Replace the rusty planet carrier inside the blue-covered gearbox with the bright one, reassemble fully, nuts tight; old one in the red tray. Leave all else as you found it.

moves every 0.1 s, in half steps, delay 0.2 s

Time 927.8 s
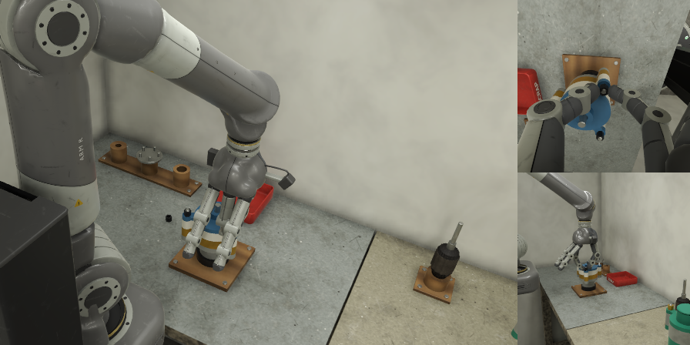C536 R508675452500600500460500408010t500482676i530626656m500516679r470626656e449556391

Rt500513496m500485494
Rt500514495m500482493
hold
hold
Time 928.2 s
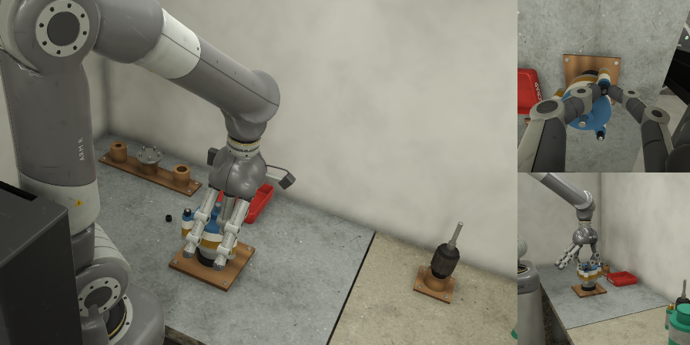C536 R508675452500600500460500408008t500484677i530626655m500515679r470626655e448556391

R498500498500480500500
R500500498500456500500
R500500498500430500500
R500500498500410500500
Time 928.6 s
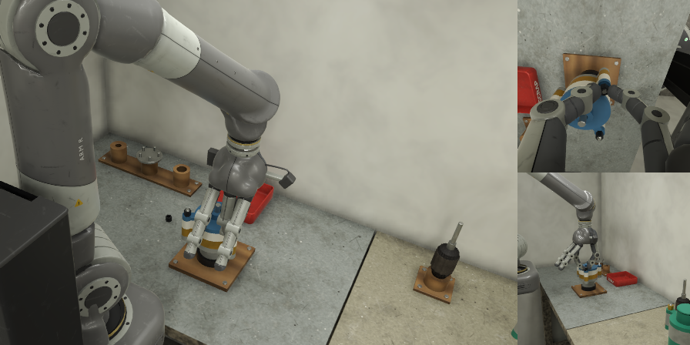C536 R508675452500600500470500405007t500484677i530626655m500515679r470626655e449556391

R500500498500404500500
R500500498500404500500
R500500498500404500500
R500502498500402500500
